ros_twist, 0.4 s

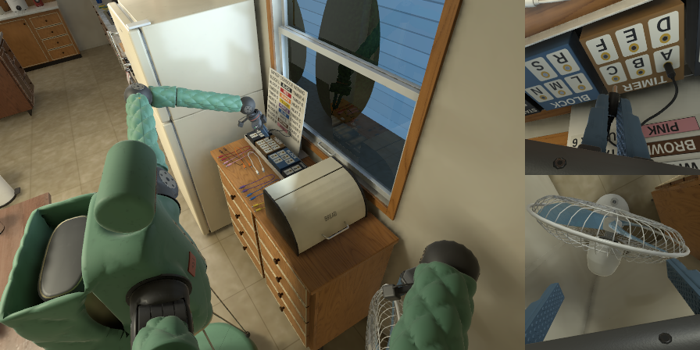R 621 -394 429, 0 0 -100, 0 100 0, 110. L 616 759 153, 40 -5 -91, 33 94 10, 10. Base. Camera 279 -584 1142, 15 72 -68, 95 -29 -9

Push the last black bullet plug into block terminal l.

right_twist: {linear: {x: 0.000, y: 0.000, z: 0.000}, angular: {x: 0.00, y: 0.00, z: 0.00}}
right_gripper: {position: 0.110}
left_twist: {linear: {x: 0.118, y: -0.126, z: -0.052}, angular: {x: -0.30, y: -0.58, z: 0.29}}
left_gripper: {position: 0.000}
cmd_vel: {linear: {x: 0.000, y: 0.000}, angular: {z: 0.000}}
